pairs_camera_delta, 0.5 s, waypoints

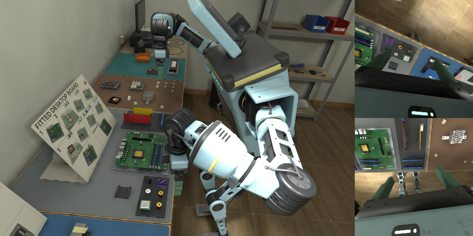R -89 -220 1135, -7 82 57, -14 -57 81, 110. L -7 188 752, -6 82 57, 13 57 -81, 110. Base. Camera 764, 7 -82 -57

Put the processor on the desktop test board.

R: position x=+0 y=+0 z=+0 | L: position x=-75 y=+35 z=+31 rotation rx=-0.4 ry=+6.9 rz=+4.7 grip=-50 | base forward=+0 left=+0 turn_left=+0.0
